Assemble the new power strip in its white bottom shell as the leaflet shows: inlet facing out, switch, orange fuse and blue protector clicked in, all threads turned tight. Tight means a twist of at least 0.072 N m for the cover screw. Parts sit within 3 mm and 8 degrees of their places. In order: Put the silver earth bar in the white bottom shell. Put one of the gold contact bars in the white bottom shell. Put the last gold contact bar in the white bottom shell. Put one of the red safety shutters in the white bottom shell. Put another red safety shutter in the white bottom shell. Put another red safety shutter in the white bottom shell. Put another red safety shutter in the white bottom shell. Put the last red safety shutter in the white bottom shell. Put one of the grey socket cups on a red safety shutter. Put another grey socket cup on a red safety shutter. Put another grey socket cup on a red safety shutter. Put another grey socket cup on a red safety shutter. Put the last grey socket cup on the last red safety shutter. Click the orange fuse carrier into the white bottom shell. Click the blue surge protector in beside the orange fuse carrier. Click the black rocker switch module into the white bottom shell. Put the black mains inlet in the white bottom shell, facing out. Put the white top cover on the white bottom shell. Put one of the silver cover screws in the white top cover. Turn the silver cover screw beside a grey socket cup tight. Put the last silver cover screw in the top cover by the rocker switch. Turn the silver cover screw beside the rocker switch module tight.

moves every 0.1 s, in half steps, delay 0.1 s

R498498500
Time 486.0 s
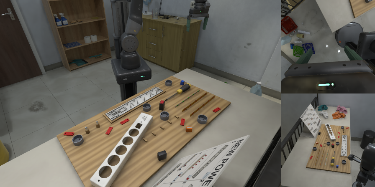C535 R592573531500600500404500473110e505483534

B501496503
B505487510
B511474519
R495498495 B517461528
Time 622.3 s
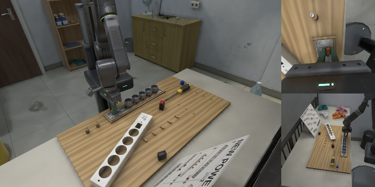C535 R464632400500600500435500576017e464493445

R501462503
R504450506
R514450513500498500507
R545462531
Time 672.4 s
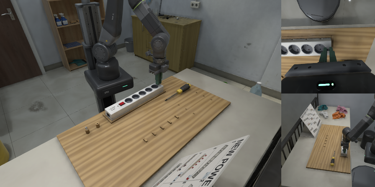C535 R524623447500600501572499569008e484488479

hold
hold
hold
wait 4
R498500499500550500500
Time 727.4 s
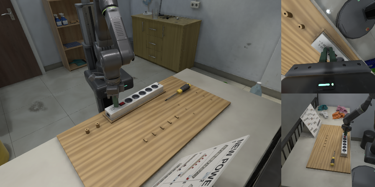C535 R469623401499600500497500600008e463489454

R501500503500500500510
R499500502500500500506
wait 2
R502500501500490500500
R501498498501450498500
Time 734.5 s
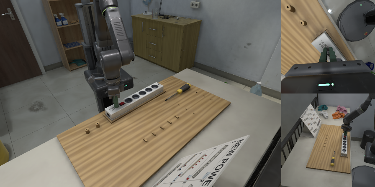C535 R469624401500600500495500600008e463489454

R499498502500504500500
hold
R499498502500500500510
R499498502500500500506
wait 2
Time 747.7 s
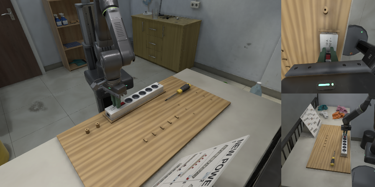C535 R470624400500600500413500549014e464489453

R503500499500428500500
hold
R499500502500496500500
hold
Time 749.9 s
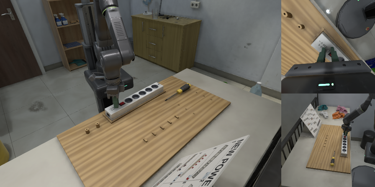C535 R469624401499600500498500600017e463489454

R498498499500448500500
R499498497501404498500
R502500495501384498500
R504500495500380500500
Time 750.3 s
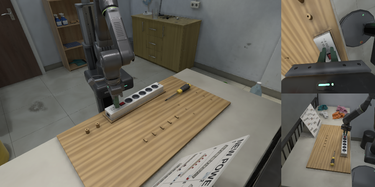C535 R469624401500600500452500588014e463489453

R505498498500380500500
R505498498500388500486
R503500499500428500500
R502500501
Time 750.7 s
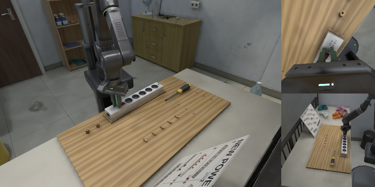C535 R470624400500600500403500524014e464489453

hold
hold
hold
R499498502500508500500
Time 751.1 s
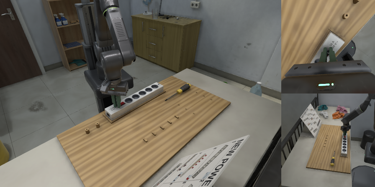C535 R470624400500600500402500520007e464490453

R498498504498550499500
R496500505498594499500
R495500506500616500500
R497500507501622498500
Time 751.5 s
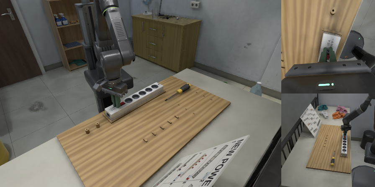C535 R469624400500600500428500570007e464489453

R497500507500622500500
R499500508500614500510
R500500504500570500507
R501500503500526500500
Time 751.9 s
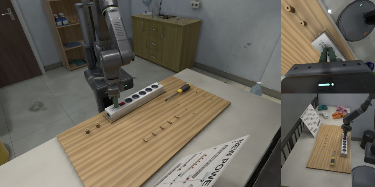C535 R469624401500600500492500600008e463489453

hold
R499498502500492500500
R500498500500450500500
R502498496500404500500
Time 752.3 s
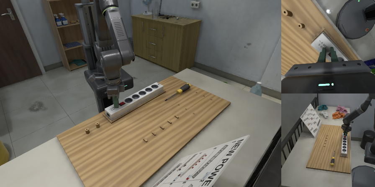C535 R469624401499600500482500598014e463489454

R502500495501384498500
R502500495501380498500
R503500497500378500500
R505498498500386500486
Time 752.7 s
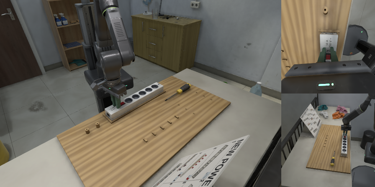C535 R470624400500600500413500549014e464489453

R504498500500430500500
R502500501500474500500
hold
R499500502500508500500
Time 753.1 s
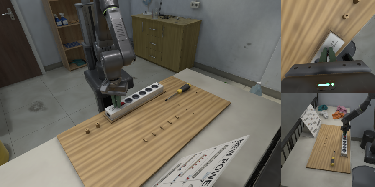C535 R470624400500600500402500519007e464490453

R498500504498552499500
R496500505498596499500
R495500506500616500500
R497500507500622500500
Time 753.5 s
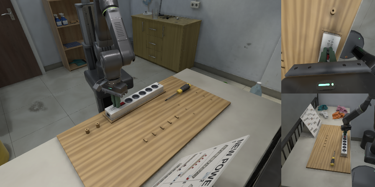C535 R470624400500600500421500561007e464489453

R497500507500622500500
R499500508500614500510
R500500504500572500507
R501500503
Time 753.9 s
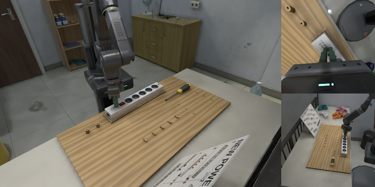C535 R469624401499600500492500600007e463489454

hold
R499500502500492500500
R500498500500450500500
R502498496501406498500
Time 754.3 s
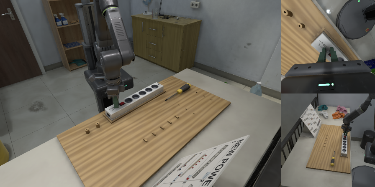C535 R469624401499600500490500600014e463489453

R502500495501384498500
R502500495500380500500
R505498498500378500500
R505498498500386500486
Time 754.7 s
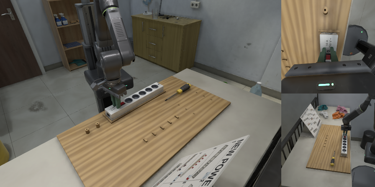C535 R470624400500600500419500559014e464489453

R503500499500430500500
R502500501500474500500
hold
R499500502500508500500
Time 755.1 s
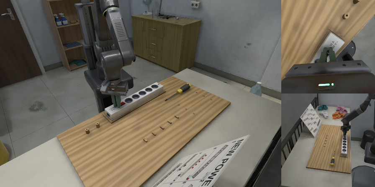C535 R470624400500600500402500519008e464490453

R498500504498550499500
R496500505498596499500
R495500506500618500500
R497500507500622500500
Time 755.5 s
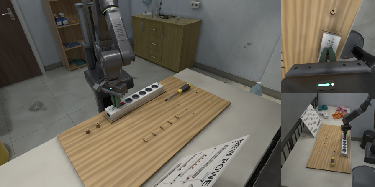C535 R469624400500600500428500570007e464489453

R497500507500622500500
R499500508500614500500
R500500504498572499500
R501500503
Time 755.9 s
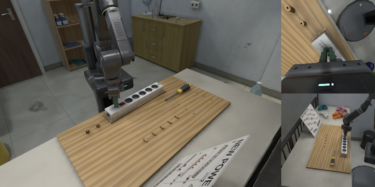C535 R469624401499600500495500600007e463489454

hold
R502500501501500498500
hold
hold
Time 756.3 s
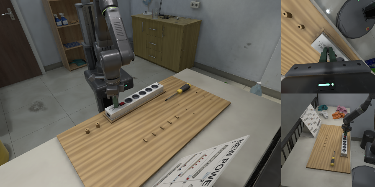C535 R469624401500600500497500600007e463489453

R502500501500498500510
R502500501500498500507
hold
hold
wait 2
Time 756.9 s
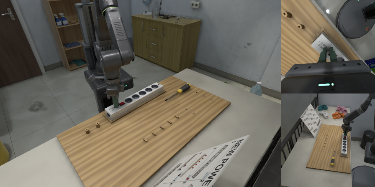C535 R469624401500600500497500600014e463489453

R499498502500492500500
R498498499500450500500
R500498496498406499500
R502500495500384500500
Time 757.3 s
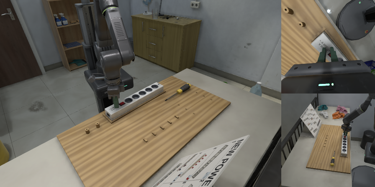C535 R469624401500600500472500596014e463489453

R503498497500380500500
R505498498500378500500
R505498498500386500486
R504500500500430500500
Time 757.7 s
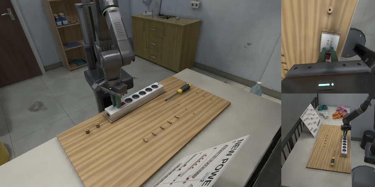C535 R470624400500600500413500549014e464489453

R502500501500474500500
hold
hold
hold
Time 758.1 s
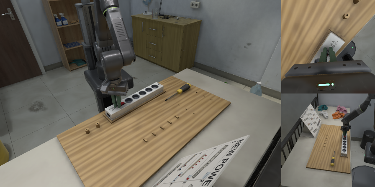C535 R470624400500600500402500519008e464489453

R499498502500510500500
R497498501500550500500
R495498502500594500500
R494498504500616500500
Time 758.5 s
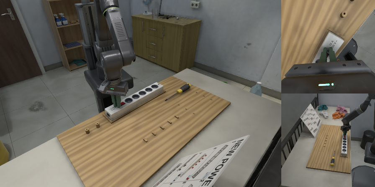C535 R470624400500600500410500543008e464489453

R495498506498620499500
R497500507498620499500
R497498507500612500510
R499498506500572500506
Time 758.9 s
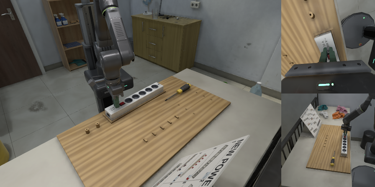C535 R469624401500600500465500594008e463489453

R499500502500528500500
R499500502
R499500502500492500500
R500498500500450500500
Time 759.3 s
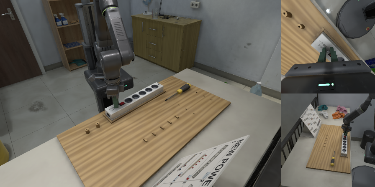C535 R469624401500600500497500600014e463489453

R502498496500404500500
R502500495500384500500
R504500495500380500500
R505498498500380500500
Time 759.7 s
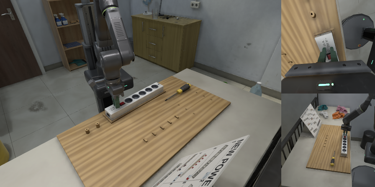C535 R469624401500600500443500582014e463489453

R505498498500388500486
R503500499500428500500
hold
R499498502500496500500
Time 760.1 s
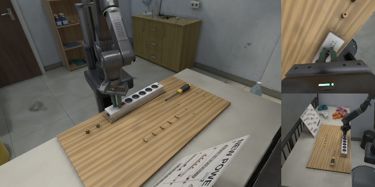C535 R470624400500600500402500520014e464490453

hold
hold
R499498502500508500500
R498498504500550500500
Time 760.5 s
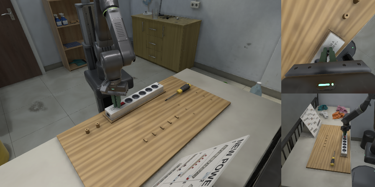C535 R470624400500600500402500520007e464490453

R496498505500596500500
R496500505500618500500
R495500506500622500500
R497500507498620499500
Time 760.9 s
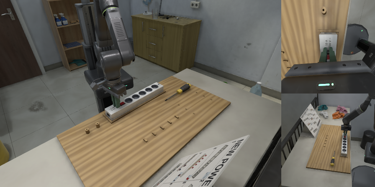C535 R469624401500600500446500584008e463489453

R497500507500612500510
R498500505500572500506
R499500502499528502500
hold
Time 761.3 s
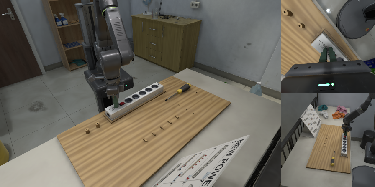C535 R469624401500600500496500600008e463489454

R499500502500500500500
R499498502
R499498502500494500500
R500498500500470500500
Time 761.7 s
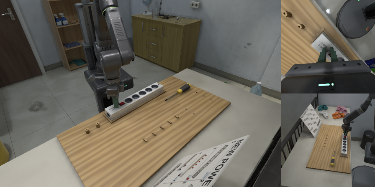C535 R469624401500600500495500600014e463489454

R501500498500442500500
R502500496500428500500
R502500496500430500486
R500498500500456500500
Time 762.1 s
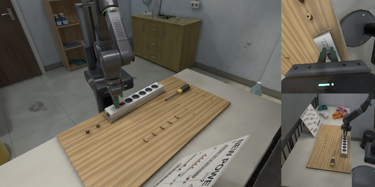C535 R469624401500600500456500590014e463489453

R499498502500484500500
hold
hold
hold
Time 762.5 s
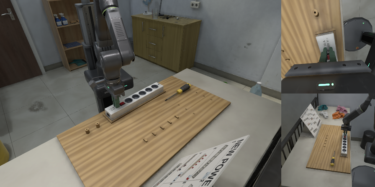C535 R469624401500600500445500583007e463489453

R500500500500504500500
R499500502500530500500
R498500504500560500500
R500500504500574500500
R500500504500570500500
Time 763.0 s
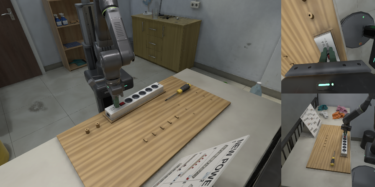C535 R469624401500600500471500596008e463489453

R498500504498544499500
R499500502
R499500502500504500500
hold
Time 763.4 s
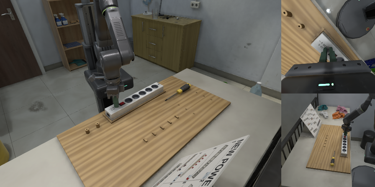C535 R469624401500600500496500600008e463489454

hold
R499500502500500500510
R499500502500500500506
hold
hold
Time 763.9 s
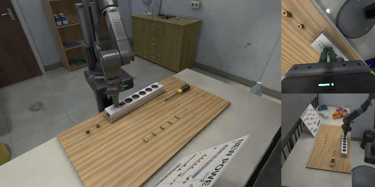C535 R469624402500600500497500600017e463489454

hold
hold
R500498500500492500500
R501498498500452500500
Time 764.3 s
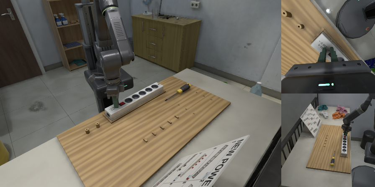C535 R469624402500600500496500600014e463489454

R502500496500408500500
R502500496500386500500
R502498496500390500486
R501498498500432500500
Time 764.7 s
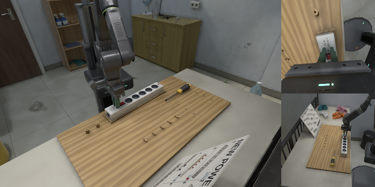C535 R469624400500600500429500570014e464489453

R502500501500476500500
R502500501500496500500
R500500500500508500500
R498500504500548500500
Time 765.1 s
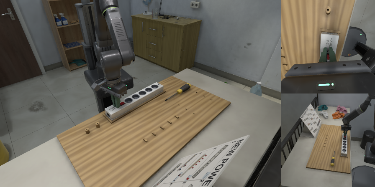C535 R470624400500600500423500564007e464489453

R498500505500592500500
R497500507500614500500
R498500505500610500500
R498500505499570502500
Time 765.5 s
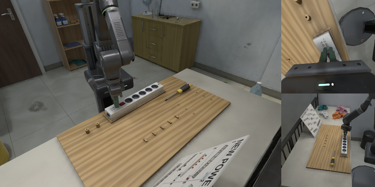C535 R469624401500600500485500599008e463489453

R499500502499526502500
R499500502
hold
R499500502500500500510
R499500502500500500508
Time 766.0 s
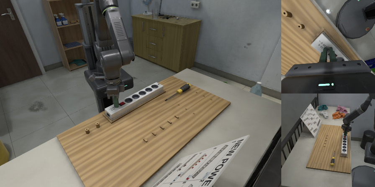C535 R469624401500600500497500600008e463489454

hold
hold
hold
hold
